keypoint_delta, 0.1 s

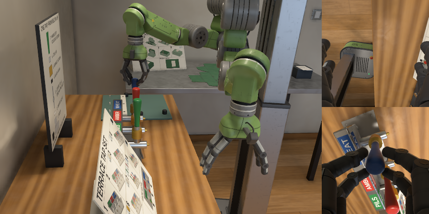R -87 400 1201, 0 100 0, 98 0 -18, 19, tips 18 -18 147, 18 18 147, -18 18 147, -18 -18 146. L 204 440 673, 0 100 0, -100 0 -7, 126, tips 18 74 147, 18 -74 147, -18 -74 147, -18 74 147. Base. Camera 648, 2 39 92, 100 -4 0

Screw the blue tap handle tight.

R500500500509500498490500502t500505500i500495500m500495500r500505500 L500500500 B500500500
